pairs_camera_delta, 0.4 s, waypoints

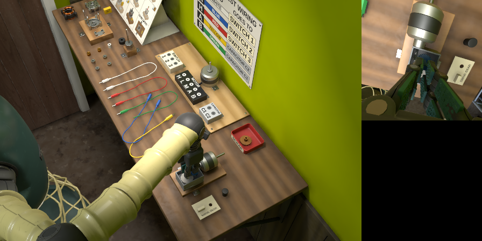R 30 159 1322, 2 60 80, 48 69 -54, 8. Camera 1246, -2 -60 -80

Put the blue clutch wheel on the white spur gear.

position x=+2 y=+2 z=+3 rotation rx=+0.1 ry=-0.2 rz=+0.1 grip=-7
